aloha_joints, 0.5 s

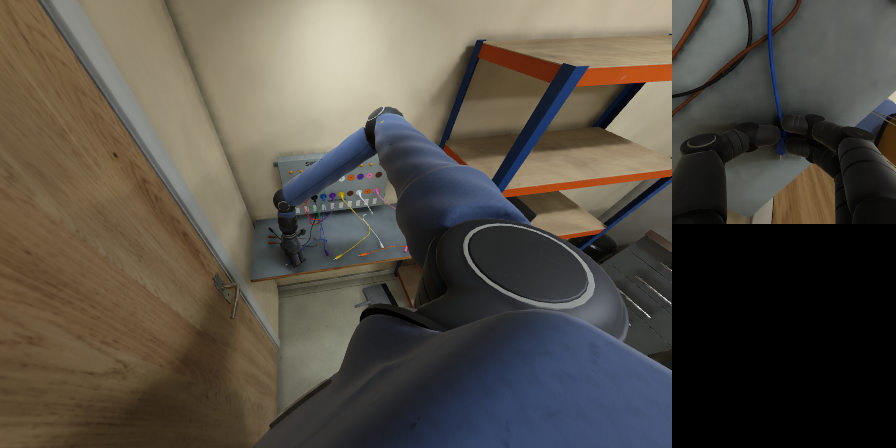R joints 83 46 -123 95 -50 -5 -43, 699 -344 5, -1 7 -100, -100 -1 1, 2, tips 0 -16 158, 15 6 160, -15 12 161. Torso joints 916. Base. Head -44 46. Camera 115 -64 912, 49 -48 -73, -70 -72 0
[1.445, 0.806, -2.147, 1.658, -0.864, -0.094, -0.755, 0.02, 0.000, -0.016, 0.158, 0.015, 0.006, 0.160, -0.015, 0.012, 0.161, 0.916, 0.000, 0.000, 0.000, -0.772, 0.809]

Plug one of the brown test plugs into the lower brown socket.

[1.445, 0.807, -2.147, 1.658, -0.864, -0.094, -0.755, 0.16, 0.000, -0.024, 0.159, 0.015, 0.023, 0.160, -0.015, 0.023, 0.160, 0.916, 0.000, 0.000, 0.000, -0.772, 0.808]
